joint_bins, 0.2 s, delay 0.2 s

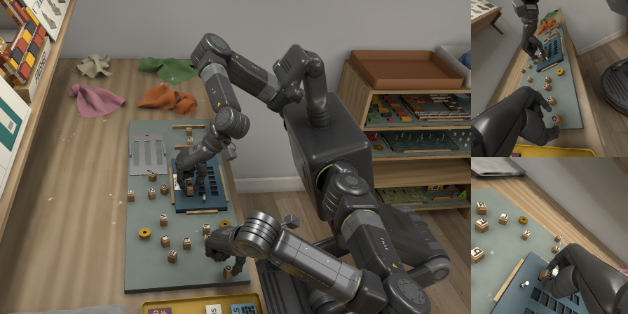R joints 139 10 -98 112 81 -85 104, 471 52 59, 0 0 -100, 100 -1 0, 5, tips 15 33 124, 15 61 126, 6 45 62, -10 42 56, -22 42 51. L joints 112 89 -72 116 123 -80 -38, 410 333 61, 0 0 -100, -37 93 0, 18, tips 15 -23 124, 15 -70 125, 6 -43 74, -10 -40 66, -22 -39 59. Torso joints 94. Base. Camera 592 1049 894, -19 -79 -58, -98 18 8

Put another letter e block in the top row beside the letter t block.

128 128 128 129 128 127 130 0 128 128 128 128 128 128 128 128 128 128 128 128 128 128 128 128 128 128 128 128 128 128 49 128 128 128 128 128 128 128 128 128 128 128 128 128 128 128 128 128 128 128
